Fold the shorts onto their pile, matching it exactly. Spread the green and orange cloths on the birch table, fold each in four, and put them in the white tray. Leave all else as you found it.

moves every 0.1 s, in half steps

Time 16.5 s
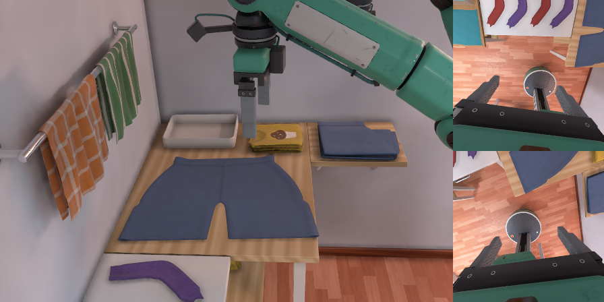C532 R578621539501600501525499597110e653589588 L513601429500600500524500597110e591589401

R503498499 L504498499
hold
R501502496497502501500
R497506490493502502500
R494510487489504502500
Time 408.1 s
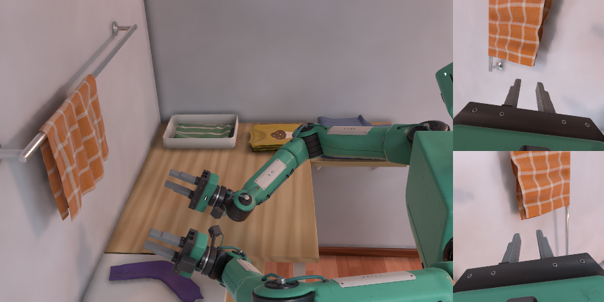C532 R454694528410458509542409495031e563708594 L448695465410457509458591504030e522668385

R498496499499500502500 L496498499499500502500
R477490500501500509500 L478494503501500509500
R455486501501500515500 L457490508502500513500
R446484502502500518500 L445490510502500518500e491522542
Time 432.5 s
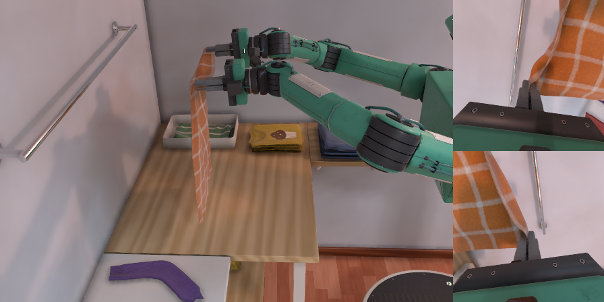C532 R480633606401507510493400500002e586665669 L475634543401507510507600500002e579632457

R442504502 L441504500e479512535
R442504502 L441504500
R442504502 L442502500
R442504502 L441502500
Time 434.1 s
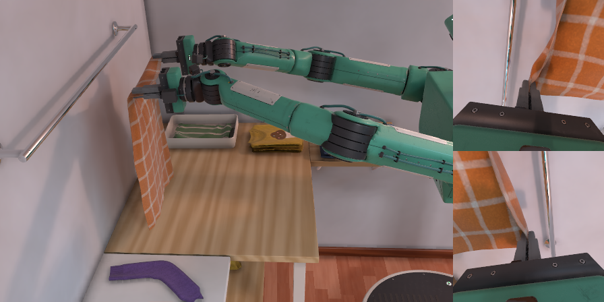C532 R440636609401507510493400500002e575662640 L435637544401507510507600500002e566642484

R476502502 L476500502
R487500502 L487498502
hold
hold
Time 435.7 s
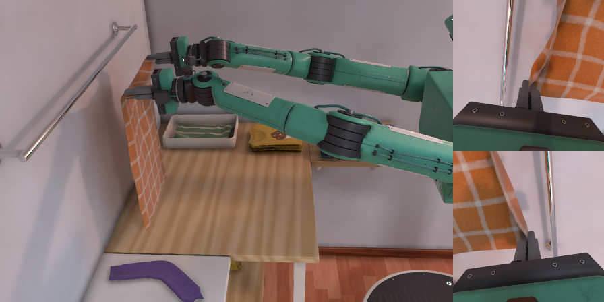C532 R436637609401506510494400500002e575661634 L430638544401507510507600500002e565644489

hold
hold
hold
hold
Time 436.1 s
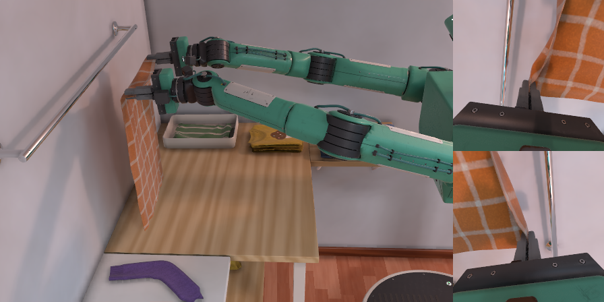C532 R436637609401506510494400500002e575661635 L430638544401507510507600500002e565644489

hold
hold
hold
hold
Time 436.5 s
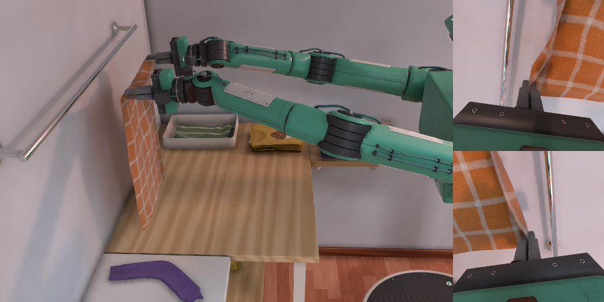C532 R436637609401506510494400500002e575661635 L430638544401507510507600500002e565644489

hold
hold
hold
hold
hold
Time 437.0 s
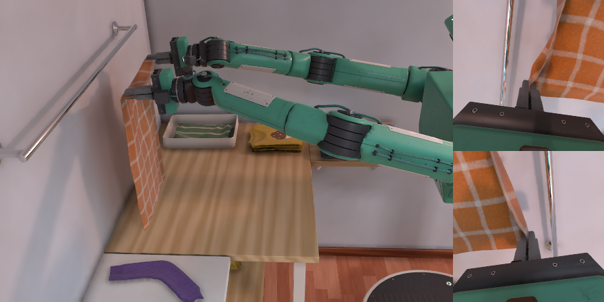C532 R436637609401506510494400500002e575661634 L430638544401507510507600500002e565644489

hold
hold
R497506501 L497508501
R490516503 L489516500
R486522503 L485522501
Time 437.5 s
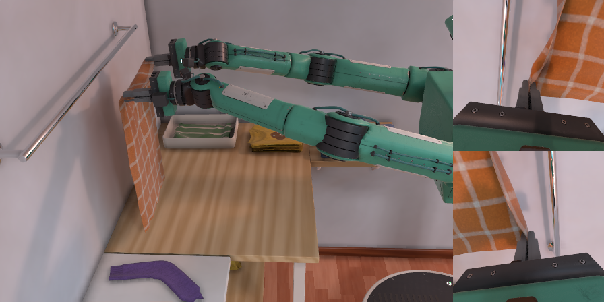C532 R434639609401506510494400500002e574661633 L428640544401507510507600500002e564646491

R486520503 L485520501
R487518502 L489520502
R493518502 L494518500
R515516499498500499500 L513516498
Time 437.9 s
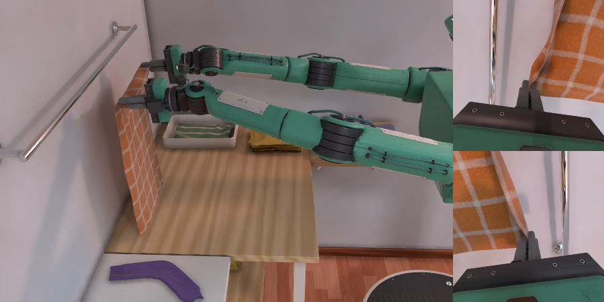C532 R431643609401507510493400500002e573662626 L425645544401507510507600500002e563649495

R537514498499500497500 L535514498499500497500
R549510501 L548510496
R550510497e510518561 L550512497e508488456
R548512496 L547512494
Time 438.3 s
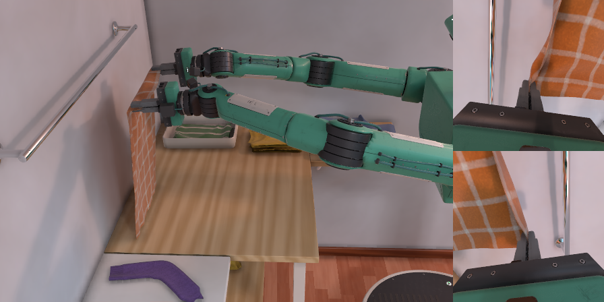C532 R440646609401507510493400501002e575667641 L434648544401508510508600499002e565647484

R546514496 L546514496
R546514496 L544514495
R546514496499500497500 L544514495501500498500
R546518497 L546518496
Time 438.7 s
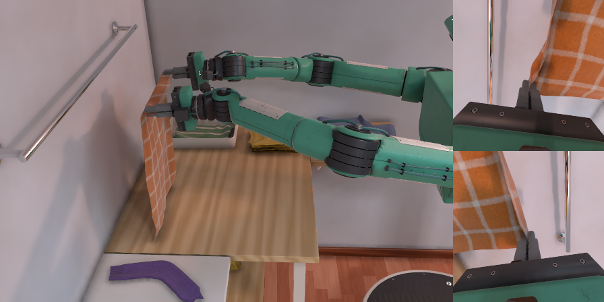C532 R449650608401508510492400501002e577671652 L443651543401509510509600500002e567646474

R546526496499500496500 L548526496499500496500
R546532496 L546532496e505502474
R546532497501500496500 L546534496499500496500
R546532497499500496500 L546534497499500496500
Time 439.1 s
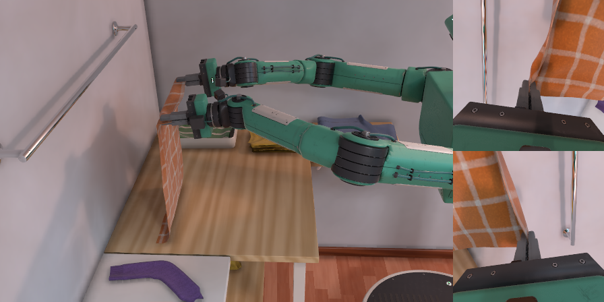C532 R458657607401511510489401501002e580675660 L453658542401511510511599499002e569646466

R546532496499500496500 L544532495499500496500
R546532496499500496500 L544532495499500496500
R546534496 L546534496499500496500
R548540496499500496500 L550542497499500496500e505508481
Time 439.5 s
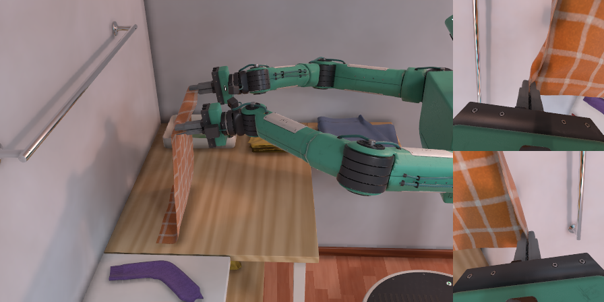C532 R468665606401513509487401501002e583680666 L462666541401514509514599499002e571647460

R553550496498500493500e516522527 L555550496498500493500
R555556495499500491500e515518524 L555554495499500491500
R557554495501500492500 L555556495499500491500
R556558493499500491500 L555558495499500491500
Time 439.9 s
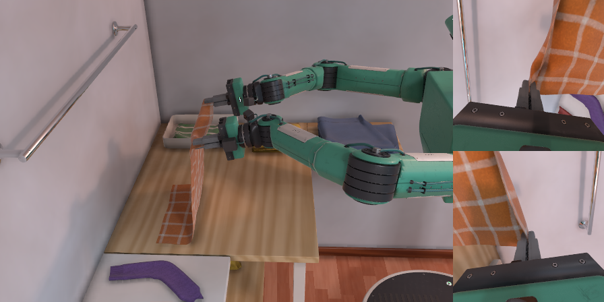C532 R479677605402519509481402502002e587684672 L474678540402520509520598498002e572649454

R555556495499500491500 L555556495498500493500
R555556495499500491500 L555554495498500493500
R555554496499500491500 L557556495501500492500e503514486
R555556495499500491500 L557556495501500492500
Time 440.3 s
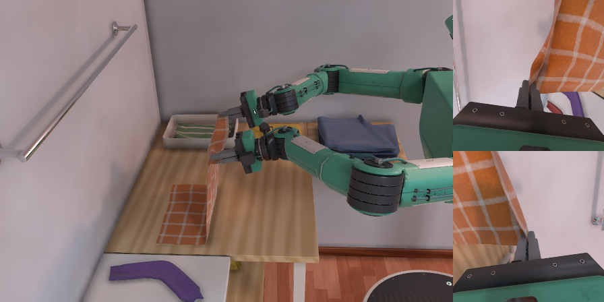C532 R491689604404525509475403503002e590690677 L485690539404525510525597498002e573653450

R557556495501500492500 L555554495499498491500
R557558495501500492500 L555556495499500491500
R555556495498500493500 L555556495499500491500
R553554496499502491500e513520511 L553556494499500491500e500518494
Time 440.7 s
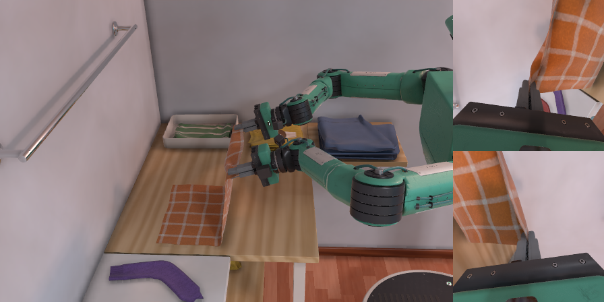C532 R502701603405531509470405503002e594696680 L497702537405531509531595497002e574657447

R549552494499500491500e510516508 L550552497499500491500e497516497
R547550494500500489500 L548552496499500491500e498520495
R548552496500500489500 L548552496499500491500e497518497
R548552496499500491500 L548552496499500491500
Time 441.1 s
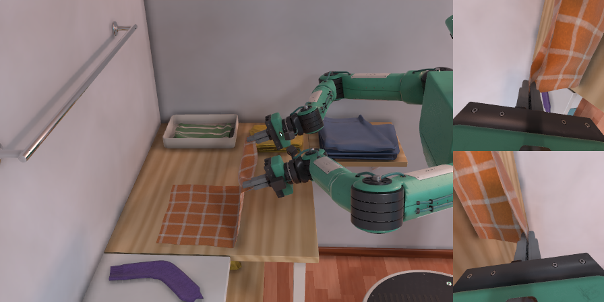C532 R512712602408537509463407503002e597700683 L507714537408537509537593497002e574660445

R548552496499500491500 L549552494498500489500
R549554494500500489500 L549552494498500489500
R549552494500500489500 L547552494500500489500
R548552496499500491500 L546552496499500491500e496522501
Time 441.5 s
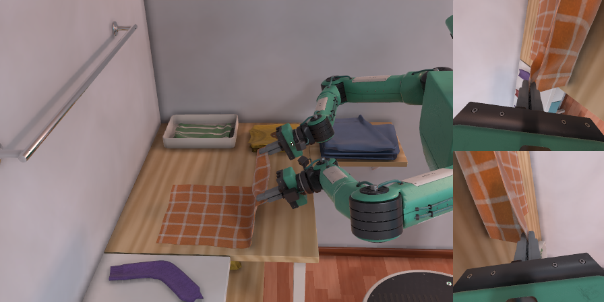C532 R522724601410544508456410504002e600705684 L517725535411544509544590496002e574665444

R548550496499500491500 L548552496499500491500e495518502
R548552496500500489500 L548552496499500491500
R547552494500502489500 L548550496499500491500
R544548495500502489500 L544548495500500489500
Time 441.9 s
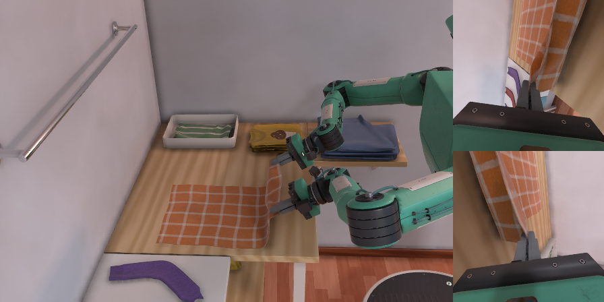C532 R532735600414550509450413505002e603711685 L527736535414550509549587495002e573670445

R541546494498500489500 L542546496498500489500
R539544497498500489500e509514503 L540544495498498489500
R539544497500500489500e509514503 L539544497500500489500e497518508
R539542497500500489500e510516502 L539544497500500489500
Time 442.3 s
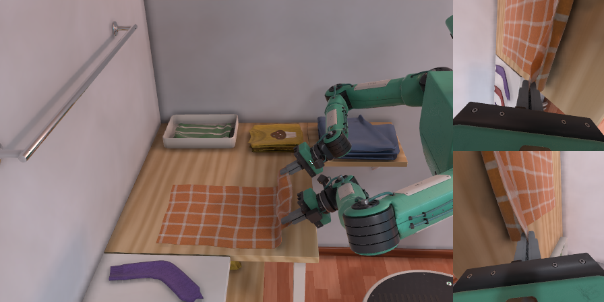C532 R540745599418557508444418505002e605715685 L535746534418556508556583495002e572675445

R540544495498500489500e511518500 L539542497498500489500
R540546495498500489500 L540544495498500489500
R537542497499500491500 L537542497500500489500
R533532497501500492500 L533532497499500491500
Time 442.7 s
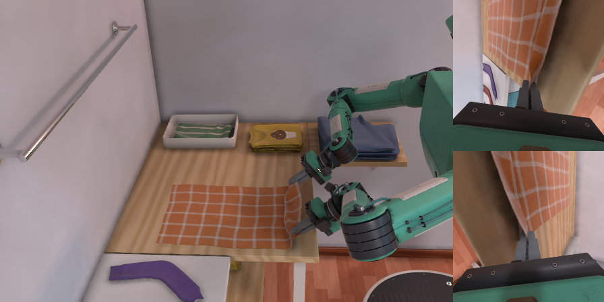C532 R548754599422563508438422506002e608719685 L543755533423563507563578494002e572680446

R527522497500500494500 L527522497500500494500
R522516497499500496500 L522518497499500496500
R522516497499500496500 L522518497499500496500
R522516497499500496500 L523516500499500496500
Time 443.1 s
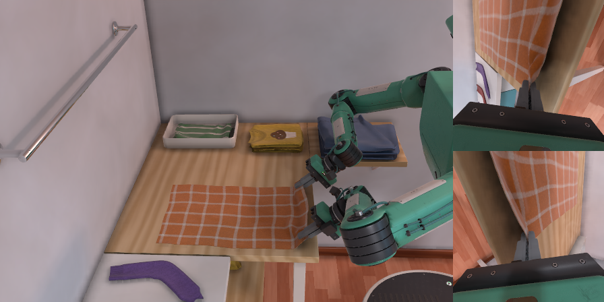C532 R553758598425565507435424506002e609721685 L547759533425565507565576494002e572683446

R522516499499500496500 L522514499499500496500
R515510499 L513510498
hold
L503498499
hold
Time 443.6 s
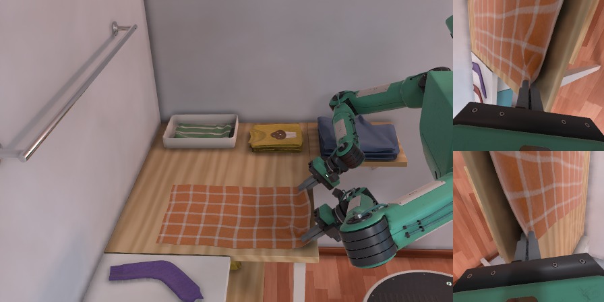C532 R555760598426567507434425506002e610723685 L550761533426567507566575494002e572685446

hold
hold
R500498500 L500498500
hold
R500498500 L500498500
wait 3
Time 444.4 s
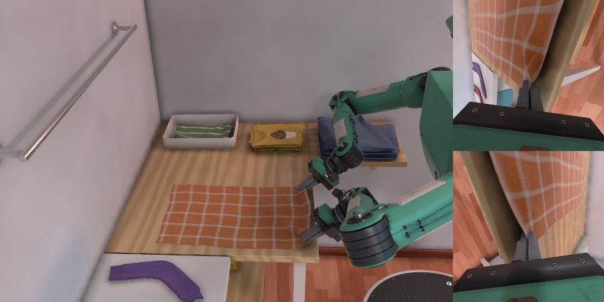C532 R555760598426566507434425506002e610723685 L549761533426567507566575494002e572685446

Re489482502
Re473456503 Le497492503
Re466442500
R501498498e463436497
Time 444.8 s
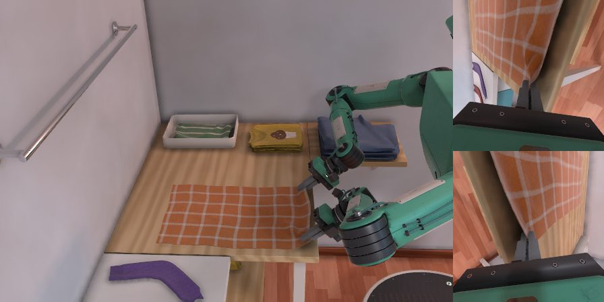C532 R555760598425566507434425506002e606715685 L549761533426567507566575494002e571684447

Re463434495
R503496499e464432493
Re465432490
Re465428485
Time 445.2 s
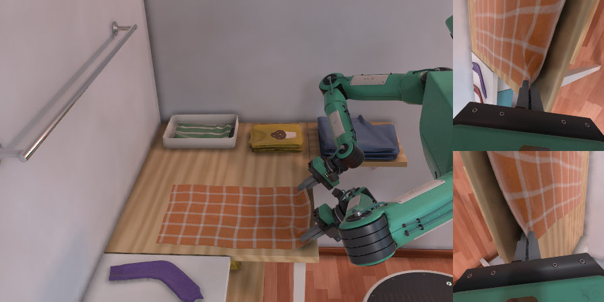C532 R555760598426566507434425506002e598702684 L549761533426567507566575494002e571684447

Re466428481
Re471440479
hold
hold
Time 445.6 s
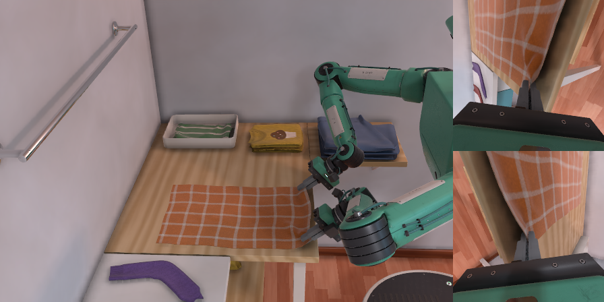C532 R555760598426567507434425506002e593690680 L549761533426567507566575494002e571684447

hold
hold
R502498501500500500510 L502498501501500498510
R502496501499500497509 L502496501499500497509
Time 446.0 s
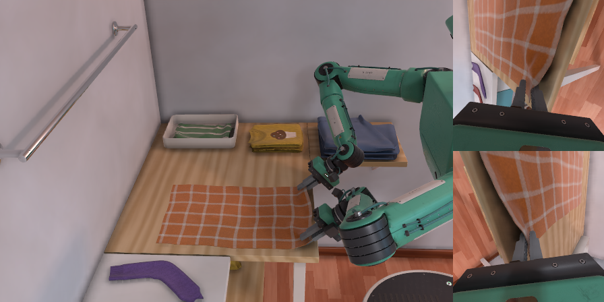C532 R555760598426567507433426506012e593690680 L549761533426567507567574494011e571684447

L503494499499500497500
R503496499501500498506 L502496501501500498506
R503496499501500498500 L503496499501500498500
R501496498499500497505 L503496499499500497507
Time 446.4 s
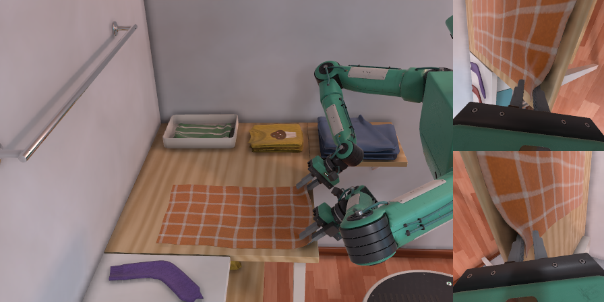C532 R555759598427568507432427507022e593690680 L550760532427568507568573494021e572683446

R502496501499500497500 L502496501499500497500
R504496501499500496500 L504496501499500497500
R513496498501500492500 L513496498501500492500
R525496496500500487504 L524496498500500487504
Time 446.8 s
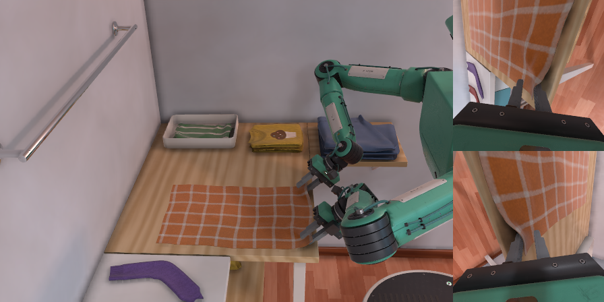C532 R556759598431572507429430507026e593689681 L551760532431572507572570494025e572682446

R531494496498498487500e501484503 L529494498499500485500
R529494498497500484500 L530494498497500484500
R529496498497500484500 L529496498497500484500
R527494497497500484500 L527494497497500484500
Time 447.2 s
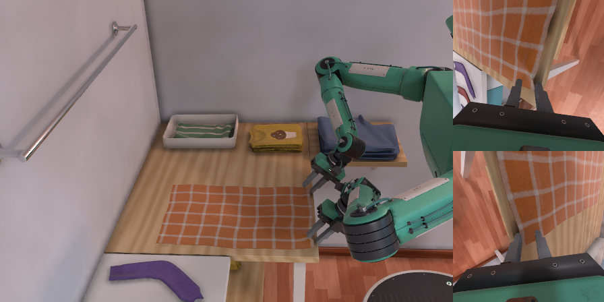C532 R562758597439579506421439508026e593686682 L557759532439579506579561493025e572680445

R515480499499500485500 L513480498499500485500
R500466500499500485500 L500464500499500485503
R491458501498500487500 L494458500498500487500
R489458502498500487500 L491460501498500487500e507460492
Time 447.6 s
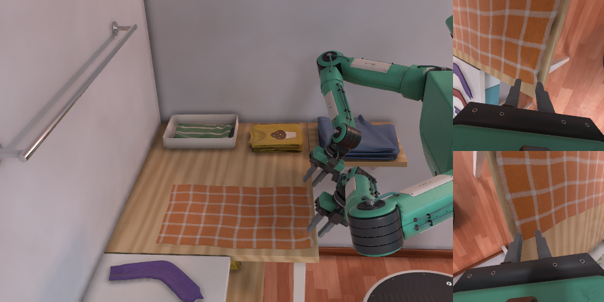C532 R562751597448585505415447508026e594680683 L557752532448585505585552492028e574673443

R478466503499500491500 L478468503e505468498
R463476503 L463474503e503474497
R456482505 L454480504
R458482504 L456482505
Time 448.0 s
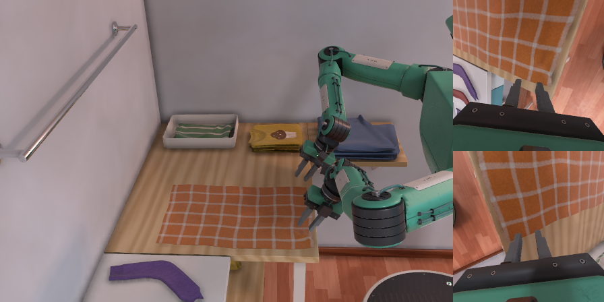C532 R554746598450587505414450508026e595676684 L549747533450587505586550492028e575668442

R473486503 L475488504
hold
hold
hold
